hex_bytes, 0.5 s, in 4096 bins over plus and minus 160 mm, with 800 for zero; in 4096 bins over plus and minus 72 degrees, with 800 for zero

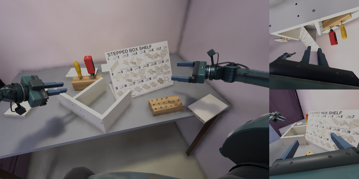R 205 339 511, -87 23 43, 43 -6 90, 110. L -309 351 402, 56 44 70, -59 -38 71, 23. Base. Head -22 42. Camera 579, 0 67 74, 100 0 0

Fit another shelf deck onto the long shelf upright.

8BD6BC6B187C8D496269E800800800800800800CA4800800800800800
